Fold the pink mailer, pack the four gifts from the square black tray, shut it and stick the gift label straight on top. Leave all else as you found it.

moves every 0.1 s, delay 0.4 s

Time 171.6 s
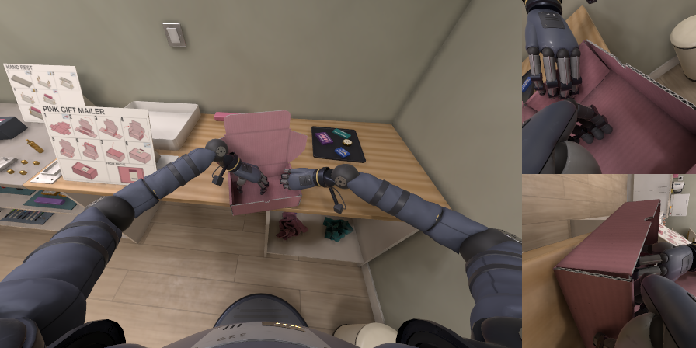C548 R532634360488569571403506478016t517535623i521568625m504563625r488561622l472563609e618591279 L493640351501600501400501504067t516497624i520415625m504415625r488412622l473410609e413594301 E500549

R501495504
R499494502t500527486m501491497r500497500l500498500
Rt499529485i497481492m501491496l500498500
Rm500490496r500497500l500498500
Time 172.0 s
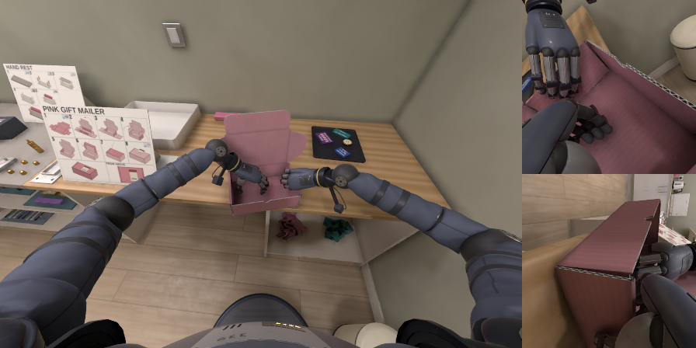C548 R532634360488569571403506478009t517538623i521563625m504561624r488560622l473562609e618591279 L493640351501600501400501505067t516497624i520415625m504415625r488412622l473410609e412594301 E500549

Rt499530484i498481492m500490496r500494497l500498500
R500497502
Rt499531483i499480491m501489495r501493497l500498500 L498518496
Rt497531483r501495498 L498512497
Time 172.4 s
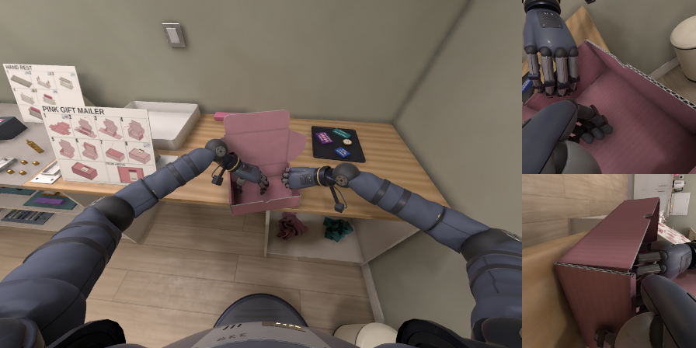C548 R532633360489569572403506479003t518540623i521559624m505558623r488558622l473559609e618591279 L493640351501600501400501505067t516498624i520415625m504415625r488412622l473410609e412594300 E500549

L498505497
L499500497500500502500
R501501500 L499497499503498502500t499499500
R501505499 L499496506512492502500m500499500
